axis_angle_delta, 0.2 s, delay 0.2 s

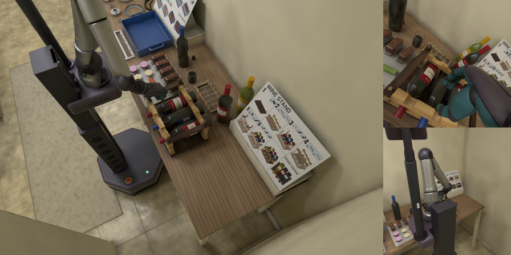R 279 -198 263, -1 2 -100, 100 3 -1, 41, tips 15 19 124, 24 75 125, 6 75 126, -10 40 66, -22 39 59. Base. Camera 133 -928 1255, 20 44 -87, 90 -44 -2

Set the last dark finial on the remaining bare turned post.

position: 7.8 3.9 2.4; rotation: 0.45 0.29 0.85 14.1; gripper: 4.2; thumb: 0.0 0.0 0.0; index: 0.0 0.0 0.0; middle: 0.0 0.0 0.0; ring: 0.0 0.0 0.0; little: 0.0 0.0 0.0
base: 0.0 0.0 0.0
